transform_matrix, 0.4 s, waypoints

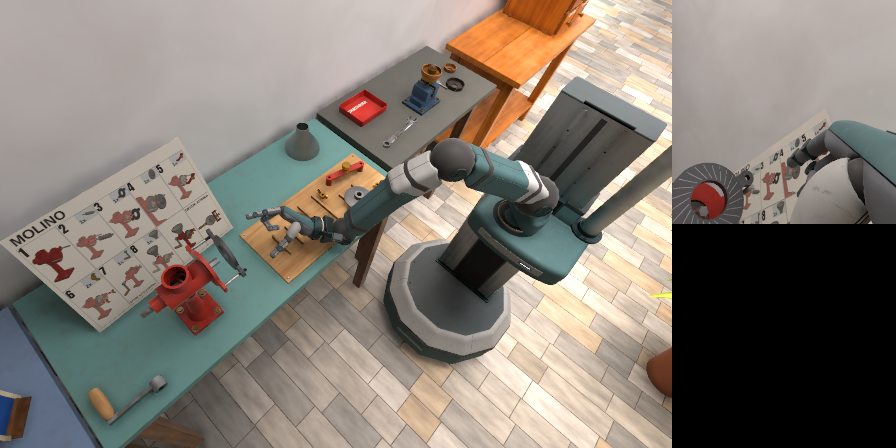R 673 -427 132, 100 -8 -1, -7 -86 51, 68, tips 15 -10 123, 15 103 124, 6 44 74. Base. Camera 943 3 944, -44 -34 -83, -70 71 9
matrix: 0.053 -0.066 0.996 0.673 0.504 -0.860 -0.084 -0.427 0.862 0.507 -0.012 0.132; gripper: 0.068; thumb: 0.015 -0.010 0.123; index: 0.015 0.103 0.124; middle: 0.006 0.044 0.074
base: 0.000 0.000 0.000

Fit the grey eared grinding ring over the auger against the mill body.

matrix: 0.156 -0.034 0.987 0.741 0.697 -0.705 -0.134 -0.426 0.700 0.709 -0.086 0.169; gripper: 0.072; thumb: 0.015 -0.012 0.123; index: 0.015 0.106 0.124
